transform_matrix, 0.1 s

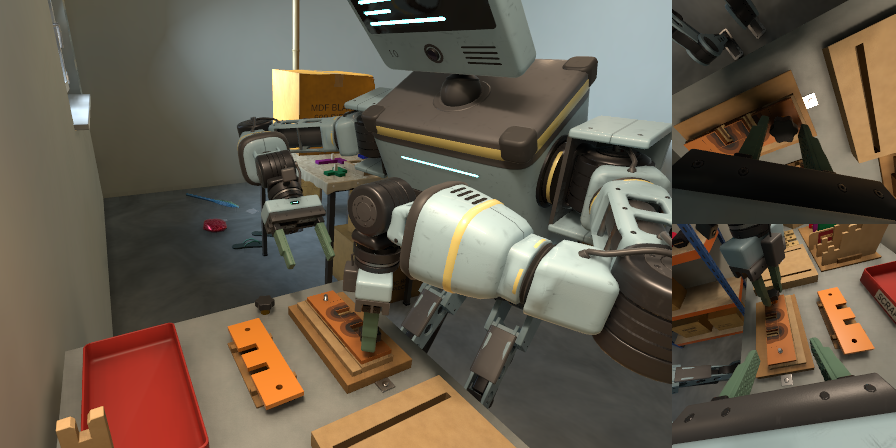R 395 -98 112, 17 78 -60, 98 -20 2, 70. L 419 84 64, 0 -1 -100, 76 65 0, 42. Base. Camera 800 417 453, -62 -68 -38, -75 66 4
right matrix: 0.107 0.980 0.167 0.395 0.594 -0.197 0.780 -0.098 0.797 0.016 -0.604 0.112; gripper: 0.070
left matrix: -0.649 0.761 0.004 0.419 0.760 0.649 -0.009 0.084 -0.010 -0.003 -1.000 0.064; gripper: 0.042
base: 0.000 0.000 0.000

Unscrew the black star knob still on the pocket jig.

right matrix: 0.106 0.980 0.167 0.395 0.594 -0.197 0.780 -0.098 0.797 0.016 -0.603 0.112
left matrix: -0.486 0.874 0.006 0.419 0.874 0.486 -0.007 0.084 -0.009 0.002 -1.000 0.064; gripper: 0.020
